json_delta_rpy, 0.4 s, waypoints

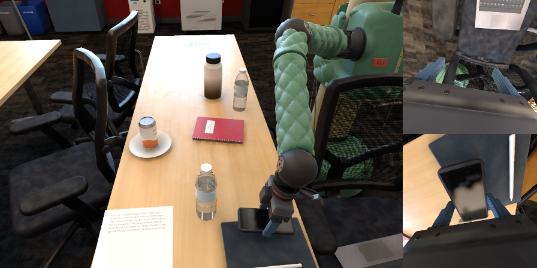R 921 -745 74, -2 -21 -98, 99 -11 0, 75. L 706 -127 146, 0 0 -100, 0 -100 0, 110. Camera 1357 -931 737, -78 2 -63, 3 100 -1

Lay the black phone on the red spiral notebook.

{"right": {"position": {"x": -144.3, "y": -8.4, "z": 12.4}, "rotation": {"roll": 0.2, "pitch": 0.3, "yaw": -0.9}, "grip": 0.56}, "left": {"position": {"x": -0.3, "y": 0.3, "z": 0.3}, "rotation": {"roll": -0.1, "pitch": -0.1, "yaw": 0.0}}}
